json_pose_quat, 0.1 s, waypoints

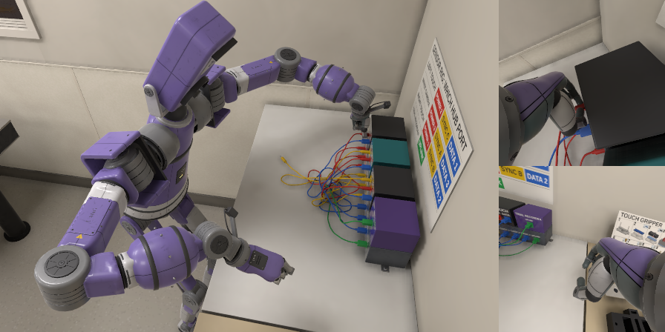R 445 -180 194, 2 34 -94, 100 6 5, 12, tips 17 28 107, 17 66 108, 7 43 74, -10 40 66. L 504 544 108, 27 -15 -95, 37 -89 24, 0, tips 15 -36 105, 19 -56 108, 7 -45 63, -11 -43 56. Base. Camera 640 -650 1041, -34 64 -69, 89 45 -3
{"right": {"position": [0.445, -0.180, 0.194], "rotation": [0.110, -0.671, -0.721, -0.136], "gripper": 0.012, "thumb": [0.017, 0.028, 0.107], "index": [0.017, 0.066, 0.108], "middle": [0.007, 0.043, 0.074], "ring": [-0.010, 0.040, 0.066]}, "left": {"position": [0.504, 0.544, 0.108], "rotation": [0.102, 0.966, 0.206, 0.117], "gripper": 0.000, "thumb": [0.015, -0.036, 0.105], "index": [0.019, -0.056, 0.108], "middle": [0.007, -0.045, 0.063], "ring": [-0.011, -0.043, 0.056]}, "base": [0.000, 0.000, 0.000]}

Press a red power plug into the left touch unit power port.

{"right": {"position": [0.447, -0.180, 0.193], "rotation": [0.111, -0.674, -0.718, -0.136], "thumb": [0.017, 0.027, 0.106]}, "left": {"position": [0.504, 0.543, 0.110], "rotation": [0.104, 0.967, 0.200, 0.118], "gripper": 0.002, "thumb": [0.016, -0.038, 0.104], "index": [0.020, -0.053, 0.107], "middle": [0.007, -0.045, 0.062]}}
